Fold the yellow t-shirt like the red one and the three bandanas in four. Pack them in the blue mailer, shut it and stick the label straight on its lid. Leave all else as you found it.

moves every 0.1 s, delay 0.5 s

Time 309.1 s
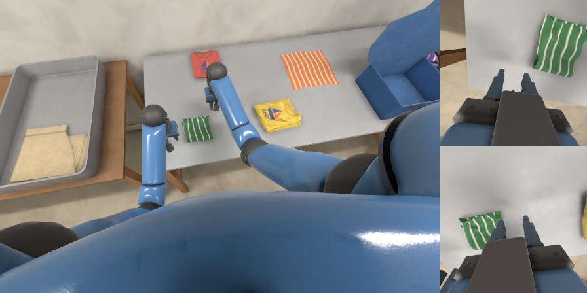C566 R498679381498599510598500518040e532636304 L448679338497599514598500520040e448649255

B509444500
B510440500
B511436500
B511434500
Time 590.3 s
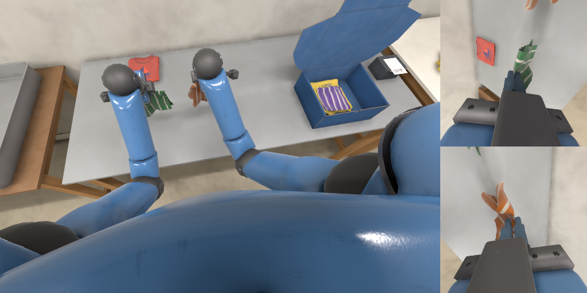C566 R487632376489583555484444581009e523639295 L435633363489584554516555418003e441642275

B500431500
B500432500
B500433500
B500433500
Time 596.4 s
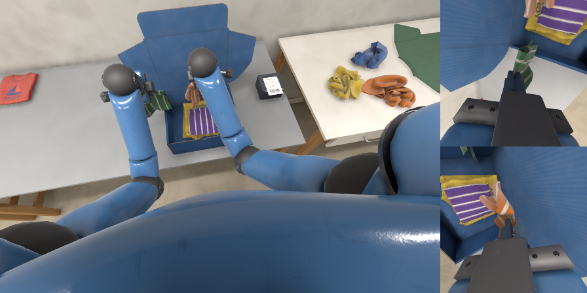C566 R482636380489584554484445582009e525637298 L435633363489584554516555418003e444642276

R493515509498500500500
R494517507497500500500
R495517505497500500500
R497518504497500499500
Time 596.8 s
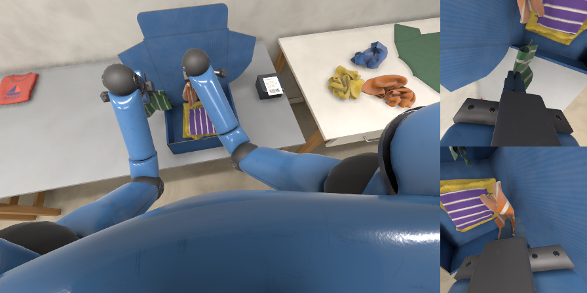C566 R478641385490585552483447583009e523636300 L435633363489584554516555418003e444642276

R498519502497500499500
R499518497496500499500
R501516491496500499500
R503512485495500499500
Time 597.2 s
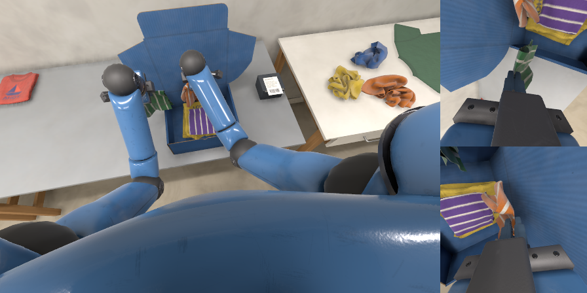C566 R475649389490587548483451585009e522634302 L435633363489584554516555418003e444642276

R504509481495500499500
R504506480495500499500
R504506480495500499500
R504507480494500499500
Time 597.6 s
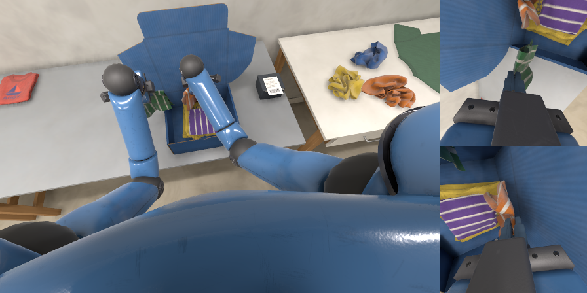C566 R474657390491589544483455588009e521634303 L435633363489584554516555418003e444642276

R504509480494500499500
R504509481494500499500
R504511482494500499500
R504513483495500499500
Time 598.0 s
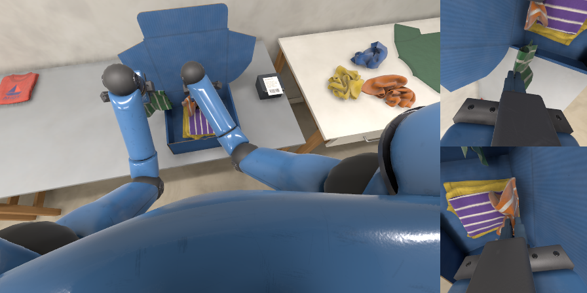C566 R476661381493593537482462591009e523636299 L435633363489584554516555418003e444642276

R503513484495500499500
R503513484495500499500
R503514484495500499500
R503514485495500499500
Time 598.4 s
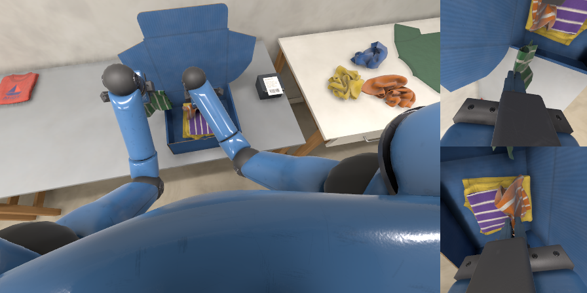C566 R477665373494596529481471594009e524638296 L435633363489584554516555418003e444642276

R503515485496500499500
R503515485496500499500
R503514486496500499500
R503513488
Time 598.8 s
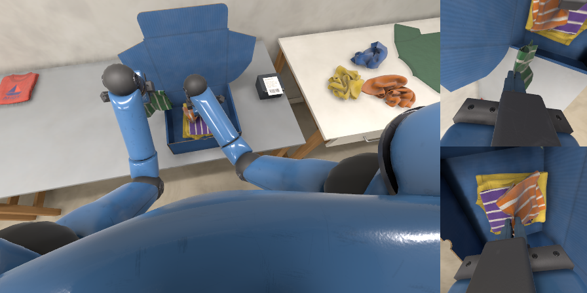C566 R479671366496597522481477596009e526640293 L435633363489584554516555418003e444642276

R502511490498500500500
R501508493
R501505495499500500500
R501502498
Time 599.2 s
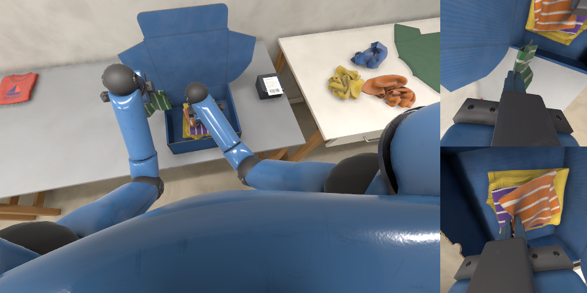C566 R480678359497599515480485597009e528642290 L435633363489584554516555418003e444642276

hold
hold
hold
hold
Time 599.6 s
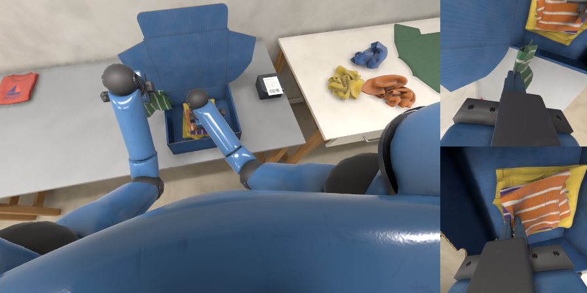C566 R481683355497599512480488597009e530644287 L435633363489584554516555418003e444642276

R500499500500500500526
hold
R500498500
R500497500
hold
R500497499
R501489499
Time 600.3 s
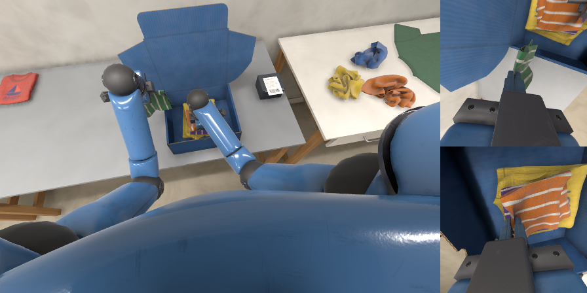C566 R481683355498599512480488597009e530644287 L435633363489584554516555418003e444642276

R503482500
R508478503
R512478505
R517483508499500500500
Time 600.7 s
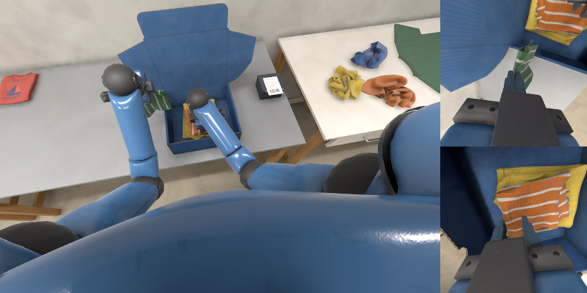C566 R481682355498599512480488597035e530644287 L435633363489584554516555418003e444642276

R521489511
R523493513499500499500
R523496512498500499500
R521500511
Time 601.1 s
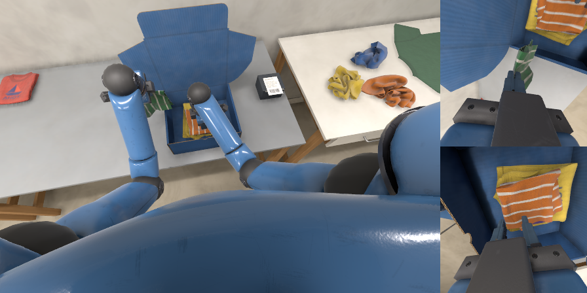C566 R483675355497599512480488597035e530643288 L435633363489584554516555418003e444642276

R518503509499500500500
R512504506
R507504503
R503502501500500499500
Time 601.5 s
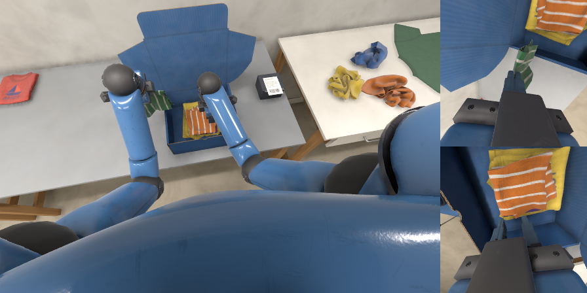C566 R491670360498599511480489597035e532642291 L435633363489584554516555418003e444642276

hold
hold
hold
R500502500
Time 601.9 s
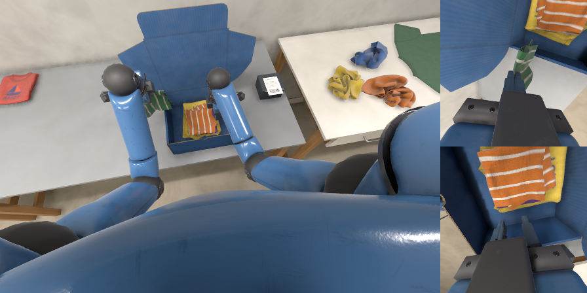C566 R499671364498600509480491598035e534642293 L435633363489584554516555418003e444642276

R499505500499500500500
R498510500498500500500
R497513501497500500500
R497517501496500499500
R498519501496500499500
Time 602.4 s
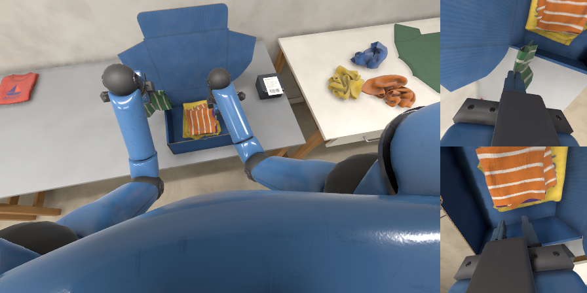C566 R500671364499600509480491598035e534642293 L435633363489584554516555418003e444642276

R498520500
R499519500498500500500
R500518499
R500515500
